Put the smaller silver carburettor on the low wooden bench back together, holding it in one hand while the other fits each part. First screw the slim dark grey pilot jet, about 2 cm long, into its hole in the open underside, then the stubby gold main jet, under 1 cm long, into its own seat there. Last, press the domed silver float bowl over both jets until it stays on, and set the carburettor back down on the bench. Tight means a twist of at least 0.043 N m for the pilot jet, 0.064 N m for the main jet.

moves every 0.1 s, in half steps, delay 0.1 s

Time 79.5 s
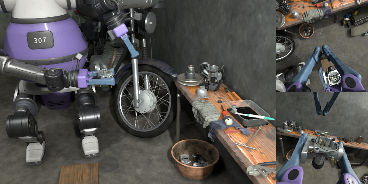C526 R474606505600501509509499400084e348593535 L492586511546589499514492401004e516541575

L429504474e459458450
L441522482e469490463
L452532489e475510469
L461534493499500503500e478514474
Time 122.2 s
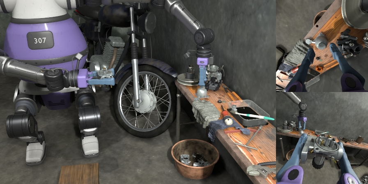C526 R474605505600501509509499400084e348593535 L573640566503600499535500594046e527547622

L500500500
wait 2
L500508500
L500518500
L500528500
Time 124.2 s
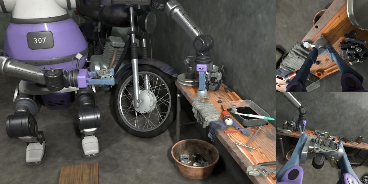C526 R474605505600501509509499400084e348593535 L573648566503600499535500594026e527550618

hold
hold
L498494501
L498482501
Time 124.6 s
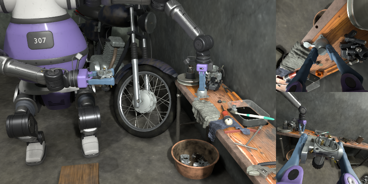C526 R474605505600501509509499400084e348593535 L573648566503600498535500594025e527550618

L499462498500502500500
L495446496500506500500
L482436490500518500500
L467432480501532502500
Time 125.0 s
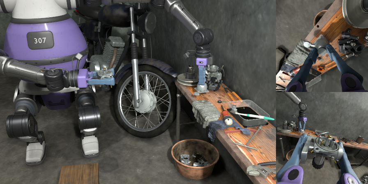C526 R474605505600501509509499400084e348593535 L572638566504600499539500592025e527547622

L448436466501550502500
L430446455501566502500
L422450450501576502500
L419450448502580503500
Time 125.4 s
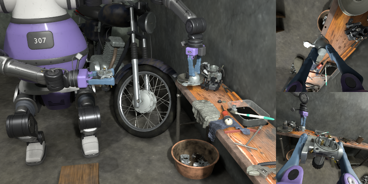C526 R474605505600501509509499400084e348593535 L559625557502600498574500568025e526543627

L416452447502582503500
L417452445501582502500
L417452445501580502500
L416452447501580502500
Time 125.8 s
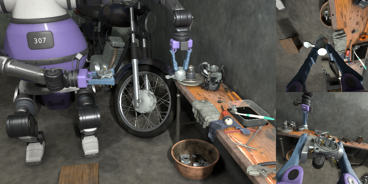C526 R474605505600501509509499400084e348593535 L541614545500600498599500511025e527543624

L416452447499582503500
L418452446498582504500e502500455
L418452446498580504500e501496446
L416450447498580501500
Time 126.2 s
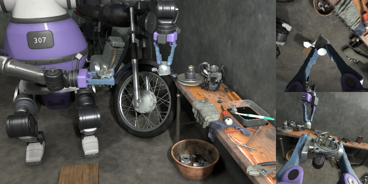C526 R474605505600501509509499400084e348593535 L523603533498600498587501450025e527544615

L418450446498580501500
L418452446497582502500
L416452447497582502500
L416452447497580502500
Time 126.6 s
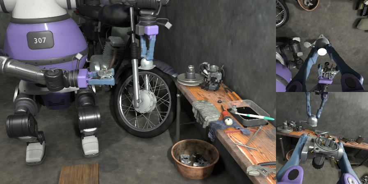C526 R474605505600501509509499400084e348593535 L504592521496600499540500409025e526544601

L418452446497580502500e479486424
L420456450497576502500
L423466455497564502500
L428480464497550502500
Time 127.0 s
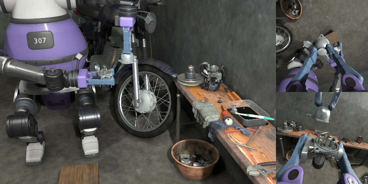C526 R474605505600501509509499400084e348593535 L486582509494600499482498402025e521542584

L434496474497532502500
L439510483498516501500
L447518489
L457518493
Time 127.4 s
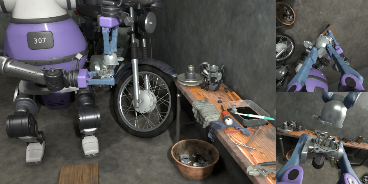C526 R474605505600501509509499400084e348593535 L471582504493600499462497408025e515542573

L471512494
L484506496
L493504500
hold
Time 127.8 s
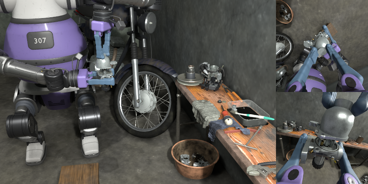C526 R474605505600501509509499400084e348593535 L466584503493600499462497408025e513543569

hold
L500498500
hold
L500502500
L500508500502500499500
L503514501
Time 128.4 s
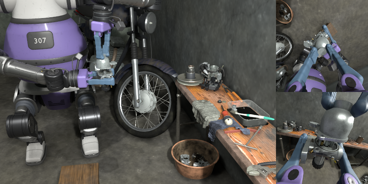C526 R474605505600501509509499400084e348593535 L466585503493600499462497408025e513544569

L503516501503500501500e499500498
L503516501e500498500
L501512502502500499500
L501512502
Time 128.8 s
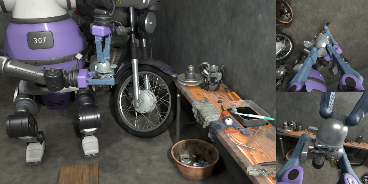C526 R474605505600501509509499400084e348593535 L466589503493600501462499407025e513544569

L500512500
L500512500
L497512499
L500512500
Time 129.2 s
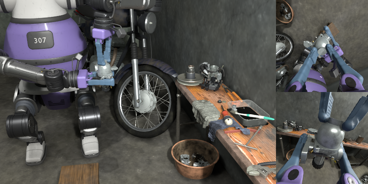C526 R474606505600501509509499400084e348593535 L466591503494600502462499407025e513545569

L500512500
hold
hold
L500508500
L500506500
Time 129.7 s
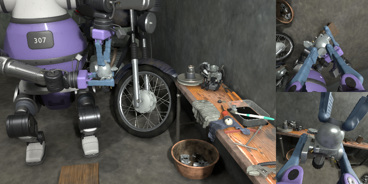C526 R474606505600501508508499400084e348593536 L466591503494600502462499408025e513545569

L500502500
L500502500498500501531
L498502501
hold
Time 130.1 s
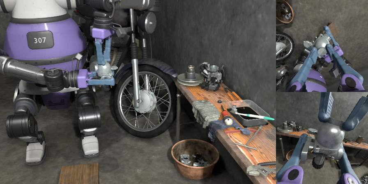C526 R474605505600500509509499400084e348593535 L466590503494600502462500407025e513545569

L500502500
hold
L500492500
L500484500
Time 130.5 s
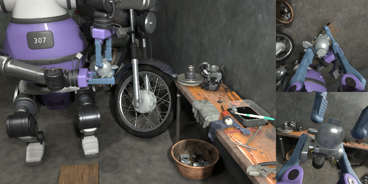C526 R474605505600500509509499400084e348593535 L466591503494600501462499407056e513545569

L500470500
L500460500
L500454500
L500456500
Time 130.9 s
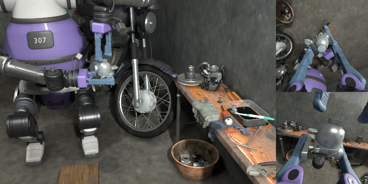C526 R474605505600500509509499400084e348593535 L466585503494600501462499408056e513543569

L500466500
L501480502
L500490500
hold
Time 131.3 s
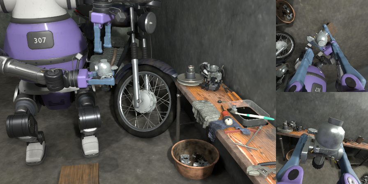C526 R474605505600501509509499400084e348593535 L466577503494600501462499407056e512540568

hold
hold
R500498500507500500500 L501502502498494501489
R500498500517500502500 L502504503498488504500
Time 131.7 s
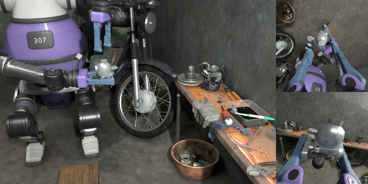C526 R474605505600501509509500400084e348593535 L466577503493600501463498407056e512540568

R500498500530500503500 L505506504499484505500
R500498500542498505500 L505508504497480506500
R500500500553498508500 L505508504495478507500
R500498500559500510500 L506508506496478509500
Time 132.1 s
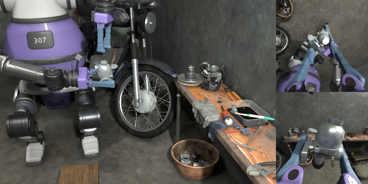C526 R474605505600501510509527404084e348592534 L467578504489599497476495403045e514541571

R500498500561500509500 L504510507498478508500e515500521
R498498501562500508500 L504508507498478508500
R498498501563500509500 L505506504499478510500
R500498500562500510500 L506508506499478510500
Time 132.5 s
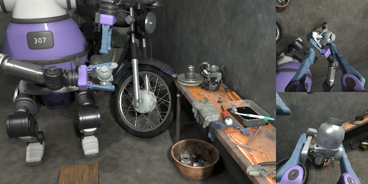C526 R474605505599503511505569428084e347589531 L468580505484598493493492401045e517542576

R501498502562500510500 L506508506499478510500
R500500500562500510500 L505508504499478510500
R500498500556500509500 L505508504500482507500
R500498500548502507500 L502504503499488505500
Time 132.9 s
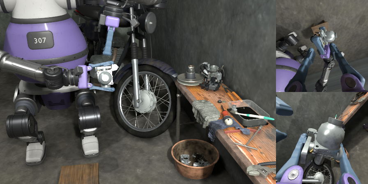C526 R474605505599506513499595468084e347585528 L470582506478597489511491401045e519544581

R500498500534502506500
R500500500521500504500
hold
hold
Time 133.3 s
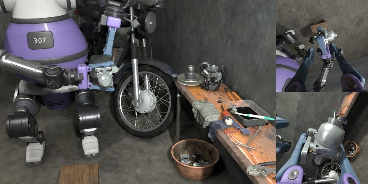C526 R474605505599506514495599490084e347583527 L470582506476596488514491401045e520544582

L501500502
hold
L500500500
hold
L499506498
L496516498
L494528497
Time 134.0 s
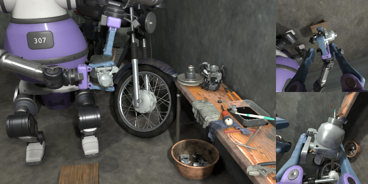C526 R474605505599506514495599490084e347583527 L470583506477596488514491401045e520545582

L493538495
L491542493
L491536496
L494528497
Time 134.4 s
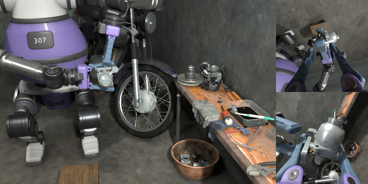C526 R474605505599506514495599490084e347583527 L468591505476596488514491401045e520547582

L494522497
L495518496
L496514498
L497508499
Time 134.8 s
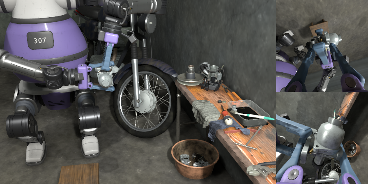C526 R474605505599506514495599490084e347583527 L467596504476596488514491401045e519550581

hold
hold
L501500502500500500460
L501500502500500500460
L500500500500500500460
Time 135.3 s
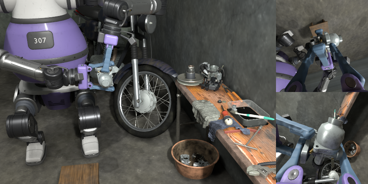C526 R474605505599506514495599490084e347583527 L466597504477596488514491401045e519550581

L500498500500500500463
L501498497
R499498503
hold
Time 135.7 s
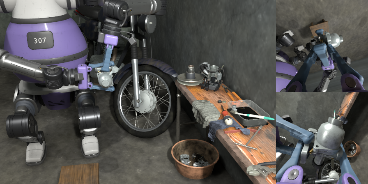C526 R474605505599506514495599490084e347583527 L466597505476596488514491401028e519550581

L502498499499500498500
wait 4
R500500500500500500500
hold
hold
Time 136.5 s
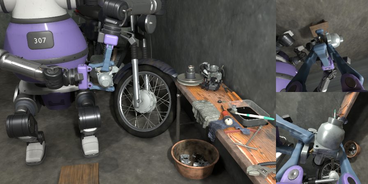C526 R474605505599506514495599490084e347583527 L466597505477597488514491401028e519550581

hold
R500500500
hold
hold
hold
R498500501500500500516
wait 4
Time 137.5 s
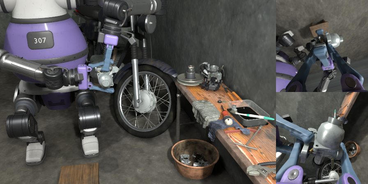C526 R474605505599506514496599490100e348583527 L467597504477597488514491401028e519550581

hold
R497498499
R491496501501500502500
R481496499
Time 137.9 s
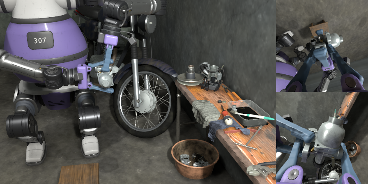C526 R474605505599506514495599490100e347583527 L466597504477597488514491401028e519550581

R467496496
R455496494
R444498491 L504500500
R436500489
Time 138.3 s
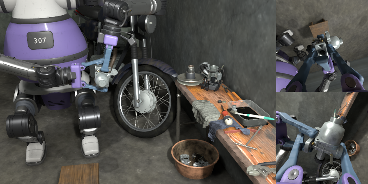C526 R467603505599506514496599491100e340583524 L465598505475596488514491401028e519550581

R427500487
R433496493
R440496493
R458498495
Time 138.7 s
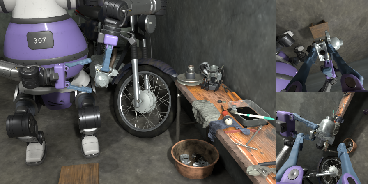C526 R452603502599507513495599490100e325583521 L466598504477597488514491401028e519550581

R475498496
R488500500
R496500500
hold
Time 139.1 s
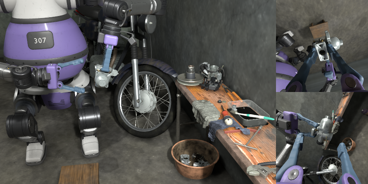C526 R447603502599507514495599490100e318583520 L466598504477597488514491401028e519550580

hold
L508498502
L521498504
L539498507497500499500
L554502510495502496500
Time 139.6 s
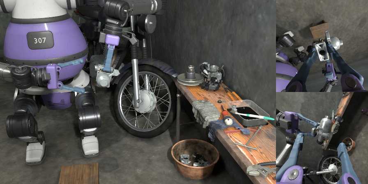C526 R447603501599507514495599490100e318583520 L469598505477597488514491401028e519550582

L571508514489506490500
L580516518481510483500
L585524522474514476500
L586528524468518470500
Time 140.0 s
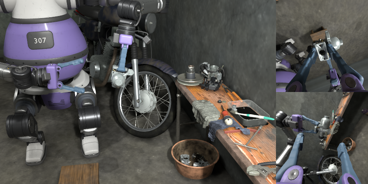C526 R447603501599507514495599490100e318583520 L483600508484597480509481402028e524549593

L588530523467520464500
L588532523470520460500
L586532524471518459500
L587530526470516457500
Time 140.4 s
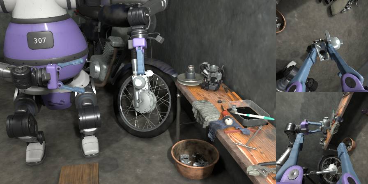C526 R447603501599507514495599490100e318583520 L503607513505591458486459410028e527548611

L587530526474516455500
L586530524475514454500
L587530526477512453500
L587528526481510451500
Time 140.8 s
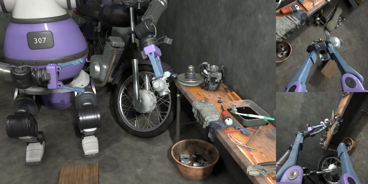C526 R447603501599507514495599490100e318583520 L522614519528574439460451423028e527545625

L587528526482508450500
L587530526482506450500
L588528527483504447500
L587528526485502446500
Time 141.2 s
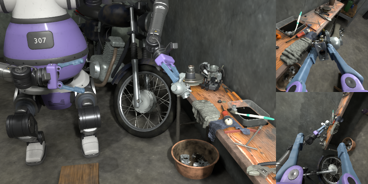C526 R447603501599507514495599490100e318583520 L542621525547550427438461432028e526544627

L585526527485500446500
L582526526486498448500
L570526521489496453500e496548454
L557530518492496463500
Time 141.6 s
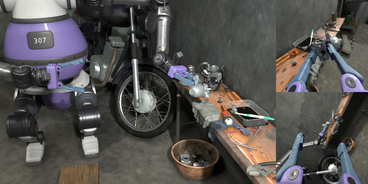C526 R447603501599507514495599490100e318583520 L561628531561520423425482436028e526552622

L538534510493496476500
L521546508496496486500
L508540502
L503528501
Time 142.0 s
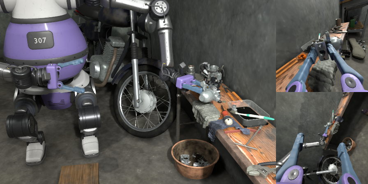C526 R447603501599507514495599490100e318583520 L570637534565504424424495435028e524563612

L500514500
hold
hold
hold
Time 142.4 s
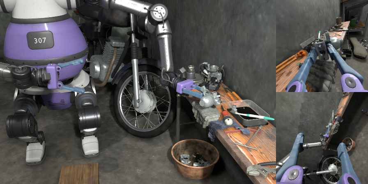C526 R447603501599507514495599490100e318583520 L570641534565504424424495435028e523567610

hold
hold
L502496499
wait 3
L500504500
L500512500
